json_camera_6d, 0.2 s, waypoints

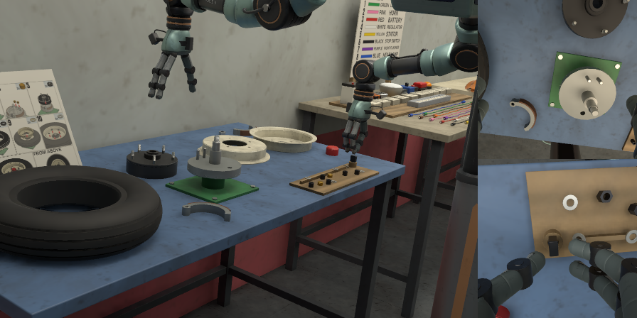R 353 -35 1943, -13 97 21, -61 9 -79, 21, tips 0 -20 145, 12 19 147, -12 19 147. L -158 -172 1567, -9 96 27, 53 -18 83, 126, tips 0 75 145, 12 -74 147, -12 -74 147. Base. Camera 528, 9 -96 -27
{"right": {"position": [0.353, -0.035, 1.943], "rotation": [0.781, 0.235, -0.579, -0.611, 0.091, -0.786], "gripper": 0.021, "thumb": [0.000, -0.020, 0.145], "index": [0.012, 0.019, 0.147], "middle": [-0.012, 0.019, 0.147]}, "left": {"position": [-0.158, -0.172, 1.567], "rotation": [-0.844, -0.215, 0.492, 0.529, -0.181, 0.829], "gripper": 0.126, "thumb": [0.000, 0.075, 0.145], "index": [0.012, -0.074, 0.147], "middle": [-0.012, -0.074, 0.147]}, "base": [0.000, 0.000, 0.000]}

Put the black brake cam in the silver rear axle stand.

{"right": {"position": [0.355, -0.025, 1.947], "rotation": [0.779, 0.246, -0.577, -0.611, 0.086, -0.787], "gripper": 0.022, "thumb": [0.000, -0.020, 0.145], "index": [0.012, 0.019, 0.147], "middle": [-0.012, 0.019, 0.147]}, "left": {"position": [-0.159, -0.172, 1.567], "rotation": [-0.844, -0.216, 0.492, 0.529, -0.182, 0.828], "gripper": 0.126, "thumb": [0.000, 0.075, 0.145], "index": [0.012, -0.074, 0.147], "middle": [-0.012, -0.074, 0.147]}, "base": [0.000, 0.000, 0.000]}
